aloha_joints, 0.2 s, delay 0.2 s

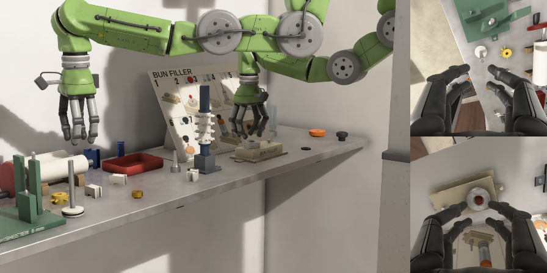R joints -8 -13 53 63 133 129 71, 481 -144 77, 0 0 -100, 33 94 0, 36, tips 18 -27 147, 18 25 147, -18 21 146, -18 -21 146. L joints 42 13 67 22 135 127 -109, 467 544 182, 0 0 -100, 93 -38 0, 32, tips 18 24 146, 18 -24 147, -18 -24 147, -18 24 147. Torso joints 839. Base. Camera -594 1458 466, 60 -77 -20, -79 -61 0
[0.734, 0.234, 1.161, 0.382, 2.356, 2.221, -1.911, 0.25, 0.018, 0.024, 0.146, 0.018, -0.024, 0.147, -0.018, -0.024, 0.147, -0.018, 0.024, 0.147, -0.132, -0.229, 0.922, 1.106, 2.328, 2.257, 1.231, 0.29, 0.018, -0.027, 0.147, 0.018, 0.025, 0.147, -0.018, 0.021, 0.146, -0.018, -0.021, 0.146, 0.839, 0.000, 0.000, 0.000]

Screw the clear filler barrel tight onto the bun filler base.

[0.733, 0.232, 1.162, 0.382, 2.355, 2.222, -1.910, 0.25, 0.018, 0.024, 0.146, 0.018, -0.024, 0.146, -0.018, -0.024, 0.146, -0.018, 0.024, 0.146, 0.023, -0.267, 1.129, 1.013, 2.238, 2.394, 0.699, 0.52, 0.018, -0.041, 0.147, 0.018, 0.041, 0.147, -0.018, 0.041, 0.146, -0.018, -0.041, 0.146, 0.839, 0.000, 0.000, 0.000]
